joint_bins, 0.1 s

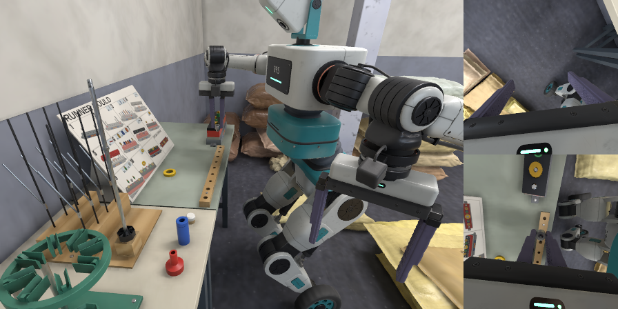R joints 91 43 -80 130 -83 97 13, 324 -141 128, 1 1 -100, -96 27 0, 23. L joints 107 126 -90 127 -90 106 -134, 180 520 116, 0 0 -100, 71 -71 0, 128. Torso joints 233. Base. Camera 450 772 450, -18 -88 -44, -98 19 1

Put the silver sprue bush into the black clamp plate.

129 146 131 134 132 130 116 0 128 128 128 128 128 128 128 255 128 128 128 128
